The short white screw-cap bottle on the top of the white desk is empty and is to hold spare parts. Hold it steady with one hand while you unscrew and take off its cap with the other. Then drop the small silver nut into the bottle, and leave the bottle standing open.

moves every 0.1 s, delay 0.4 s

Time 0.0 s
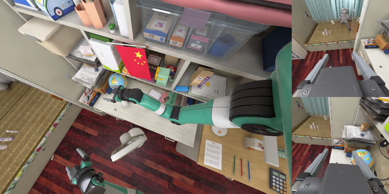C569 R438647313422554531537500593080e542627272 L402653220422554531537500593080e507627179

hold
R501501499500501500500 L502501501
R503503497500503501500 L504502502500502500500
R507506493499507503500 L510504504500504501500
R511510489499511505500 L517506506500506501500
R516510485500514509500 L525509509500508501500
R519508481502514513500 L531510512500509501500
R520505478504511517500 L534512513500511501500
R520503476506506520500 L535512513500511501500
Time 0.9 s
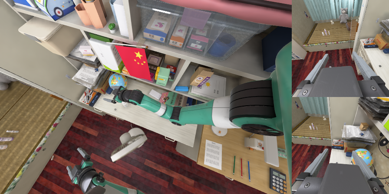C569 R439647312422553533540501592080e543628271 L403654220422554532538500592080e507628178

R519503475506500521500 L535512513500512501500
R520505474506494520500 L535511513500512502500
R519506472503489517500 L536512513500512502500
R520506471499485515500 L536512513499513502500
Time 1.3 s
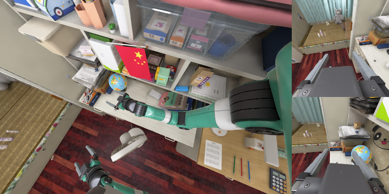C569 R445650306422543546553505585080e552630265 L412657224425553540547501588080e515630176

R520508469494482511500 L537512514499513501500
R521510470490481508500 L536512514499513501500
R518508473489483505500 L532511512499511501500
R514507480490486502500 L524509509500508501500
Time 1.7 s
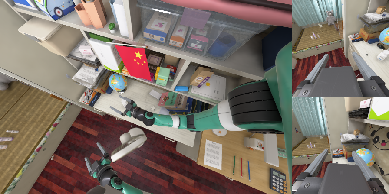C569 R452652298414521546549511587080e565631263 L424661228430552549559502581080e523631172

R510505485492490500500 L518506507500506501500
R509505488493492498500e508498495 L515505506500506500500e507500496
R508504489493492497500 L515505505500505500500
R512507484492490496500 L520507506500507500500
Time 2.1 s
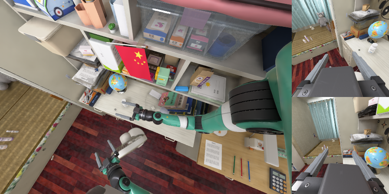C569 R458655288404514526528524593080e575631261 L436665232437552558570504572080e530631169

R517509478490487492500 L527508509500509501500
R520511473490486488500 L533511511499511501500
R522513472492486483500 L536513512499511500500
R523514473495487480500 L536512513499511500500
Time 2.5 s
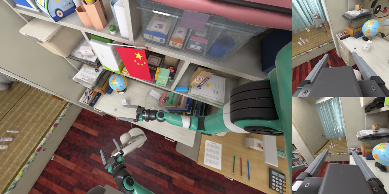C569 R461657283402515514518531593080e578631259 L442669235441551562574505567080e533632168

R524514474497488478500 L536512512500511499500
R525513475499488478500 L537514512500511499500
R525513475501488478500 L538516512500511497500
R525512477502489480500 L537517511500510496500
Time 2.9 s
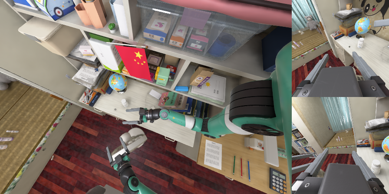C569 R467659275404527497508540591080e582629256 L452670238448551568581506558080e537631165

R524512479502490483500 L534516509500509495500
R520510484501491486500 L527514506500507496500
R515507489501493490500 L519511504499505497500
R509503494 L511506503500503498500
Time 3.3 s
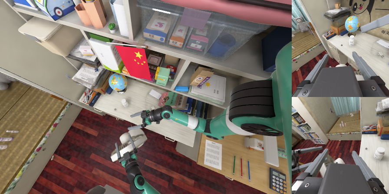C569 R475664266415550483505540591080e584628255 L464675242457552574588505548080e540630162

R505502497500498497500
R502501498 L502501500500501499500
hold
L500500500
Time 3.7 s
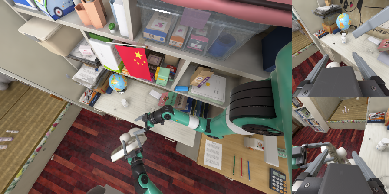C569 R482667260427564476503538593080e585628256 L474680244466554577592501540080e541630160

hold
B501500499
B505502493
B512505482
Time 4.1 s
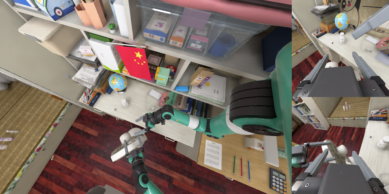C569 R484668259429566475502538593080e585628256 L475681244468555577592500538080e541630160

B520509469
B529512457
B536514447
B542515438
B547517431
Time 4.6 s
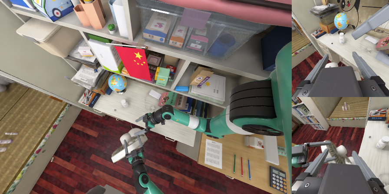C569 R483664261429566476503538593080e584624256 L475677246469555578593500537080e539626161

B550518426
B552519423
R500500501 B553519422
B553519422
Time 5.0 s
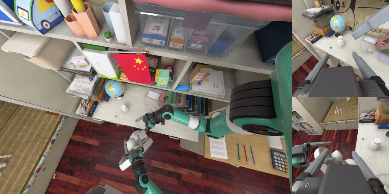C568 R482667264429566476504538593080e582627258 L473680249469555578593500537080e537629163

B551518425
B547517430
B542515438
B536513446
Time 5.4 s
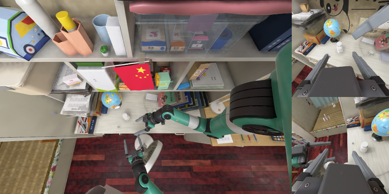C569 R481670265429566476504538593080e581631259 L472683250469555578593500537080e536632164

B529511456
B521509467
B513506480
B506502492
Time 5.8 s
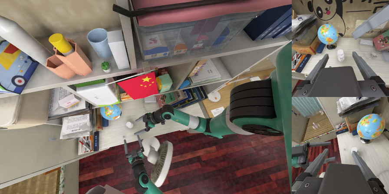C569 R486668258429566475503538593080e587628254 L477681243469555578593500538080e542630158

hold
hold
hold
hold
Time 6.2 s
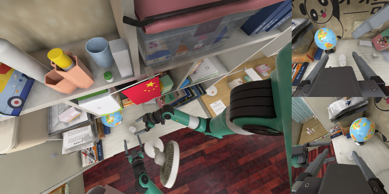C568 R479668264430566474502538593080e580629261 L471681249467555577592500539080e537630165

hold
R500502500 L500502500
R500506500e500506500 L500506500e500506500
R500513500e500513500 L500513500e500513500
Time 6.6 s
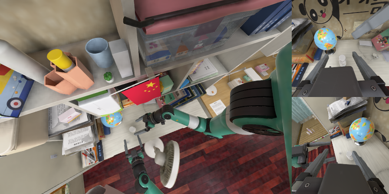C569 R482665261429566475502538593080e583626257 L474678246468555577592500538080e540627162

R500520500e500521500 L500520500e500521500
R500527500e500525500 L500527500e499525500
R500532500e500527500 L500532500e499527501
R500531500e500527500 L500531500e499527501
R500529500e500527500 L500529500e500527500
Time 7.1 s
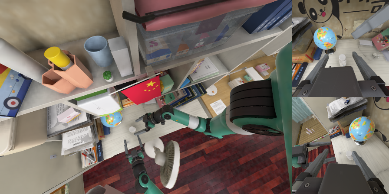C568 R479667265430566475502538593080e580626261 L471680250468555577592500539080e537628166

R500527500e500527500 L500527500e500527500
R500527500e500527500 L500527500e500527500
R500526500e500527500 L500526500e500527500
R500526500e500527500 L500526500e500527500
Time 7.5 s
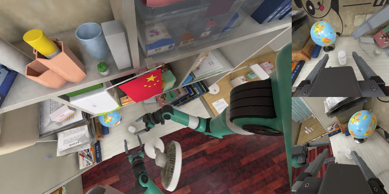C569 R483668259430566474501538593080e584626256 L475681244467555577592500539080e541627160

R500527500e500527500 L500527500e500527500
R500528500e500527500 L500528500e500527500
R500527500e500527500 L500527500e500527500
R500526500e500527500 L500526500e500527500
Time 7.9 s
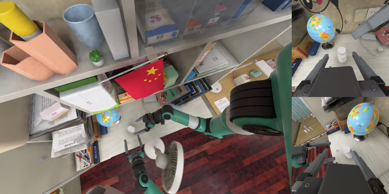C568 R481668259430566474501538593080e582626257 L473681244467555577592500539080e539627161

R500525500e500527500 L500525500e501527500
R500522500e500527500 L500522499e501527499
R500516500e500522500 L500516500e502522499
hold
